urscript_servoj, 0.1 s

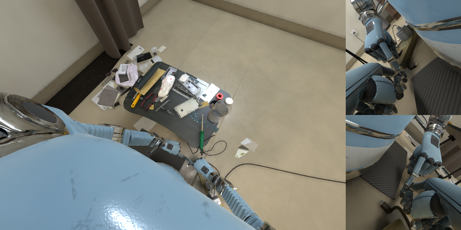R joints 33 30 -58 43 -22 27 20, 335 -124 42, 8 -10 -99, 22 97 -8, 0, tips 34 119 86, 32 167 127, 6 63 69, -9 58 62, -21 58 56. L joints 35 22 -57 42 -33 23 23, 343 46 41, 13 8 -99, -14 99 6, 0, tips 34 -119 86, 32 -167 127, 6 -62 69, -9 -58 63, -21 -58 57. Torso joints 14. Camera 277 29 925, 31 19 -93, 52 -86 0
servoj([0.5714, 0.5203, -1.0112, 0.7580, -0.3899, 0.4709, 0.3411]) # right
rq_move(255) # right
set_thumb([0.034, 0.119, 0.086]) # right
set_index([0.032, 0.167, 0.127]) # right
set_middle([0.006, 0.063, 0.069]) # right
set_ring([-0.009, 0.058, 0.062]) # right
set_little([-0.021, 0.058, 0.056]) # right
servoj([0.6112, 0.3832, -0.9886, 0.7335, -0.5690, 0.4030, 0.3947]) # left
rq_move(255) # left
set_thumb([0.034, -0.119, 0.086]) # left
set_index([0.032, -0.167, 0.127]) # left
set_middle([0.006, -0.062, 0.069]) # left
set_ring([-0.009, -0.058, 0.063]) # left
set_little([-0.021, -0.058, 0.057]) # left
set_torso([0.014])

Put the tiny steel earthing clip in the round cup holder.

servoj([0.5461, 0.5582, -1.0113, 0.8443, -0.3879, 0.4412, 0.3533]) # right
set_index([0.033, 0.171, 0.124]) # right
set_middle([0.006, 0.063, 0.068]) # right
set_ring([-0.010, 0.058, 0.063]) # right
set_little([-0.020, 0.058, 0.056]) # right
servoj([0.5979, 0.4313, -1.0232, 0.8382, -0.5762, 0.3572, 0.4342]) # left
set_thumb([0.034, -0.118, 0.085]) # left
set_index([0.032, -0.171, 0.123]) # left
set_middle([0.006, -0.062, 0.068]) # left
set_ring([-0.009, -0.059, 0.062]) # left
